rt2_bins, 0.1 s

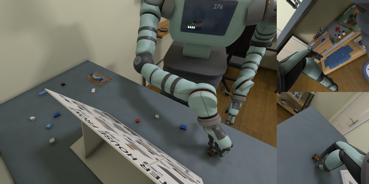R 492 143 813, 3 4 -100, 61 79 5, 4, tips 13 26 104, 14 50 105, 5 37 59. L 175 251 640, 0 0 -100, -100 0 0, 81, tips 13 10 103, 18 -89 104, 3 -90 105. Base. Camera 777 -2 1286, -66 -31 -68, -40 92 -4

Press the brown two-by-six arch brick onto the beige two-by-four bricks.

0 128 128 128 128 128 128 255 128 128 128 128 128 128 128 128 128 128 128 128 128 128 128 0 128 128 128 128 128 128 128 128 128 128 128 128
